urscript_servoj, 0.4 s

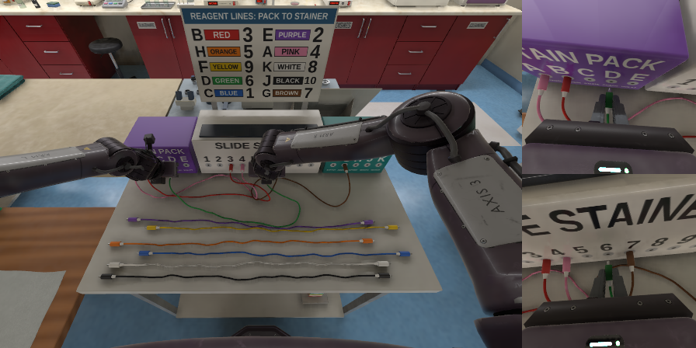R joints 93 5 -126 74 -44 -21 -19, 640 -15 60, 57 1 -82, 0 -100 -2, 12. L joints 90 52 -122 85 -29 -17 -59, 642 320 58, 57 0 -82, 1 -100 0, 12. Torso joints 816. Base. Head 0 50. Camera 135 2 662, 64 0 -77, 0 -100 0
servoj([1.6169, 0.0927, -2.2009, 1.2883, -0.7599, -0.3659, -0.3353]) # right
rq_move(227) # right
servoj([1.5742, 0.9008, -2.1290, 1.4851, -0.4997, -0.2922, -1.0328]) # left
rq_move(227) # left
set_torso([0.816])
set_base([0.000, 0.000, 0.0000])
set_head([-0.0013, 0.8740])

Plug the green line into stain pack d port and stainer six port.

servoj([1.6157, 0.0968, -2.2031, 1.2891, -0.7558, -0.3667, -0.3380]) # right
rq_move(255) # right
servoj([1.5755, 0.8994, -2.1272, 1.4896, -0.5038, -0.2962, -1.0292]) # left
rq_move(254) # left
set_base([0.000, 0.000, -0.0001])
set_head([0.0012, 0.8734])
